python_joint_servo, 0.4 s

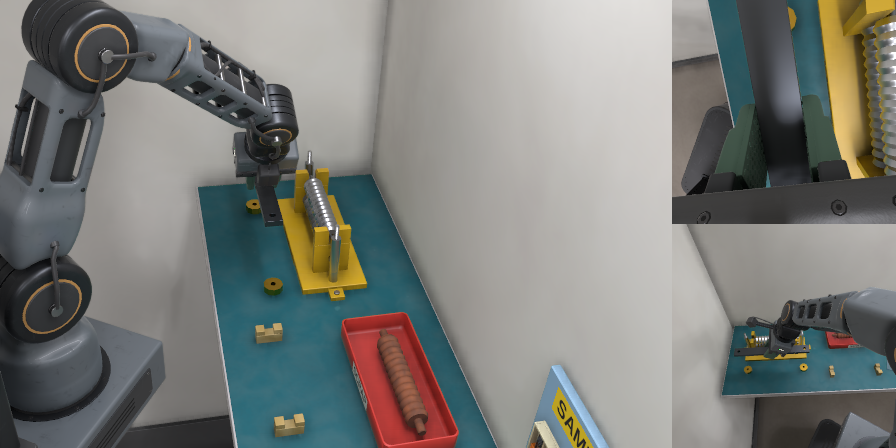R joints 26 14 117 41 40 92, 487 -118 151, 41 27 -87, 54 -84 0, 28. Torso joints 469. Camera -534 -579 898, 76 24 -60, 35 -94 6
arm.servo_j([0.450, 0.244, 2.041, 0.707, 0.705, 1.602])
arm.gripper.move(0.028)
torso.move(0.469)

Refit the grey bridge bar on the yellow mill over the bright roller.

arm.servo_j([0.554, 0.467, 1.712, 0.644, 0.836, 1.603])
arm.gripper.move(0.016)
